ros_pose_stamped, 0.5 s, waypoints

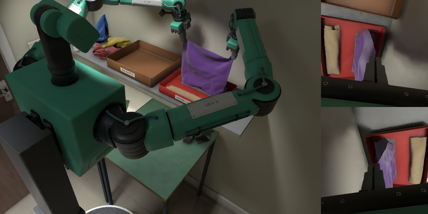R 742 -277 1418, 31 7 -95, -95 3 -31, 2. L 741 0 1416, 31 -7 -95, 95 2 31, 2. Base. Camera -263 -590 1960, 61 44 -66, 60 -80 3
right_pose: {position: {x: 0.7421, y: -0.2766, z: 1.4183}, orientation: {x: -0.693, y: 0.703, z: -0.084, w: 0.138}}
right_gripper: {position: 0.0015}
left_pose: {position: {x: 0.7410, y: 0.0001, z: 1.4159}, orientation: {x: 0.694, y: 0.702, z: 0.084, w: 0.135}}
left_gripper: {position: 0.0018}
base: {forward: 0.0000, left: 0.0000, turn_left: 0.000}

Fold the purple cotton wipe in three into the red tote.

right_pose: {position: {x: 0.7167, y: -0.2764, z: 1.3887}, orientation: {x: -0.697, y: 0.705, z: -0.064, w: 0.114}}
right_gripper: {position: 0.0000}
left_pose: {position: {x: 0.7153, y: 0.0007, z: 1.3866}, orientation: {x: 0.697, y: 0.705, z: 0.064, w: 0.114}}
left_gripper: {position: 0.0000}
